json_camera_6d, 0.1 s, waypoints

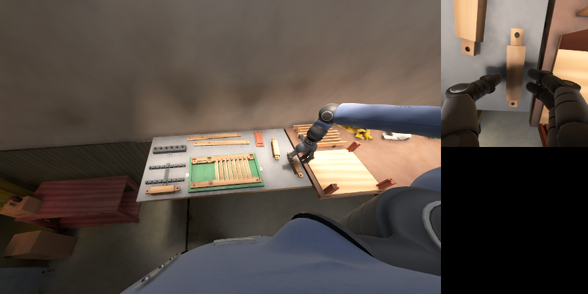R 483 84 929, 1 63 77, 100 -7 5, 50, tips 0 -37 176, 15 35 178, -15 36 178. Base. Head -15 50. Camera 837, -1 -63 -77
{"arm": {"position": [0.483, 0.084, 0.929], "rotation": [-0.085, -0.770, 0.632, 0.996, -0.069, 0.049], "gripper": 0.050, "thumb": [0.000, -0.037, 0.176], "index": [0.015, 0.035, 0.178], "middle": [-0.015, 0.036, 0.178]}, "base": [0.000, 0.000, 0.000], "head": [-0.264, 0.881]}

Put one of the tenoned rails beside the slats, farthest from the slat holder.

{"arm": {"position": [0.484, 0.096, 0.943], "rotation": [-0.085, -0.772, 0.630, 0.996, -0.070, 0.050], "gripper": 0.050, "thumb": [0.000, -0.037, 0.176], "index": [0.015, 0.034, 0.178], "middle": [-0.015, 0.035, 0.178]}, "base": [0.000, 0.000, 0.000], "head": [-0.257, 0.884]}
